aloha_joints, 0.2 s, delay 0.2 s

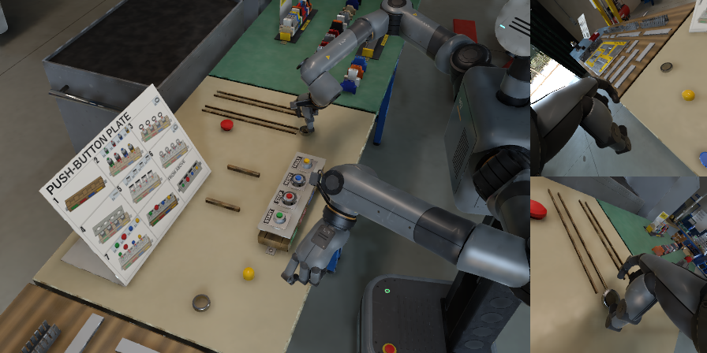R joints 73 72 -74 110 -120 102 -57, 508 -254 35, 1 -1 -100, 35 -94 1, 33, tips 17 13 110, 27 80 112, 6 44 75, -13 40 67. L joints 124 109 -119 124 -111 86 -86, 453 370 142, 1 0 -100, -53 -85 0, 29, tips 17 -15 108, 27 -77 109, 6 -44 75, -13 -40 67. Torso joints 616. Base. Camera 455 949 991, 10 -70 -71, -99 -14 0
[2.171, 1.897, -2.085, 2.168, -1.934, 1.508, -1.508, 0.30, 0.017, -0.015, 0.108, 0.027, -0.077, 0.109, 0.006, -0.044, 0.075, -0.013, -0.040, 0.067, 1.276, 1.251, -1.299, 1.923, -2.096, 1.774, -0.999, 0.34, 0.017, 0.013, 0.110, 0.027, 0.080, 0.112, 0.006, 0.044, 0.075, -0.013, 0.040, 0.067, 0.616, 0.000, 0.000, 0.000]

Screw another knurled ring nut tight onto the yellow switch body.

[2.145, 2.111, -2.036, 2.149, -1.985, 1.470, -1.775, 0.30, 0.017, -0.015, 0.108, 0.026, -0.077, 0.109, 0.006, -0.044, 0.075, -0.013, -0.041, 0.066, 1.276, 1.250, -1.299, 1.921, -2.097, 1.774, -0.999, 0.34, 0.017, 0.013, 0.110, 0.027, 0.080, 0.112, 0.006, 0.044, 0.075, -0.013, 0.040, 0.067, 0.616, 0.000, 0.000, 0.000]
